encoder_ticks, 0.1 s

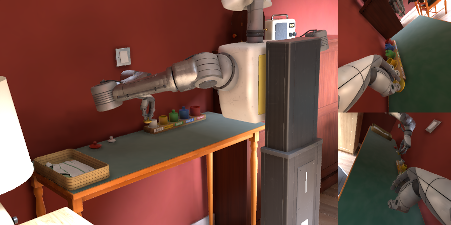R joints 21 96 -28 136 98 -43 -15, 461 -332 147, 0 0 -100, 50 87 0, 28, tips 15 28 134, 25 73 135, 7 73 135, -11 43 71. L joints 61 50 -60 109 79 -56 -13, 633 79 100, 8 2 -100, -21 98 1, 6, tips 17 -38 134, 26 -58 135, 6 -62 136, -11 -46 60. Torso joints 692. Base. Camera -876 1260 596, 73 -64 -24, -67 -74 -4
2287,3143,1728,3597,3165,1555,1876,28,15,28,134,25,73,135,7,73,135,-11,43,71,2740,2611,1360,3283,2949,1410,1904,6,17,-38,134,26,-58,135,6,-62,136,-11,-46,60,692,0,0,2048

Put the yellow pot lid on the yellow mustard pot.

2286,3144,1729,3597,3166,1557,1875,28,15,29,134,26,74,135,7,73,135,-11,43,71,2767,2557,1352,3247,2929,1402,1930,0,17,-52,129,24,-53,133,6,-54,132,-11,-46,60,692,0,0,2048
